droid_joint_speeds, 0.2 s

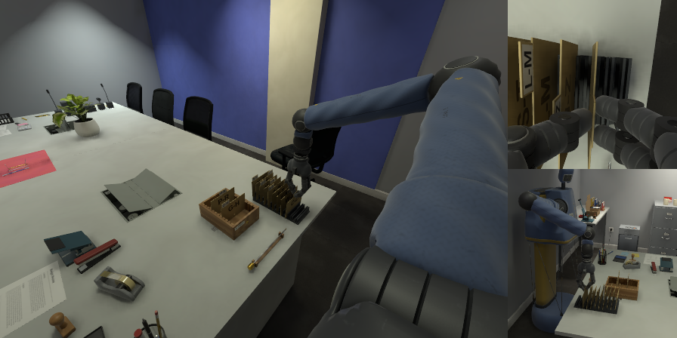R joints -13 108 -8 102 -65 12 -80, 544 -769 885, 0 0 -100, -100 -9 0, 0, tips 0 -11 177, 15 11 179, -15 11 178. Torso joints 650. Base. Head -44 31. Camera 118 -72 1489, 61 -60 -52, -70 -72 0

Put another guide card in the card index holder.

[0.00, 0.01, 0.01, 0.00, -0.01, 0.01, 0.00, 1.00, 0.000, 0.074, -0.042, 0.000, -0.052, -0.027, 0.000, -0.057, -0.028, 0.000, 0.000, 0.000, 0.00, 0.00, 0.00]
